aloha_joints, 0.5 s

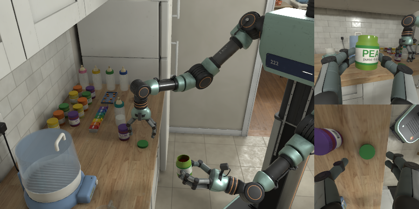R joints 35 20 61 17 -97 -144, 581 -412 981, 0 1 -100, -70 71 0, 89, tips 0 -53 145, 12 53 147, -12 53 147. L joints 30 -9 35 114 -59 -41, 659 -50 1068, 55 -81 21, -82 -57 -5, 47, tips 0 33 145, 12 -31 147, -12 -31 146. Torso joints 885. Camera 1188 428 1753, -55 -66 -51, -77 64 0
[0.525, -0.164, 0.618, 1.983, -1.026, -0.720, 0.37, 0.000, 0.033, 0.145, 0.012, -0.031, 0.147, -0.012, -0.031, 0.146, 0.611, 0.357, 1.063, 0.299, -1.696, -2.520, 0.70, 0.000, -0.053, 0.145, 0.012, 0.053, 0.147, -0.012, 0.053, 0.147, 0.885]

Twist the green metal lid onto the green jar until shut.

[0.526, -0.164, 0.618, 1.983, -1.026, -0.720, 0.26, 0.000, 0.009, 0.138, 0.012, -0.010, 0.142, -0.012, -0.012, 0.142, 0.612, 0.344, 0.994, 0.286, -1.628, -2.533, 0.60, 0.000, -0.048, 0.145, 0.012, 0.045, 0.147, -0.012, 0.044, 0.147, 0.885]
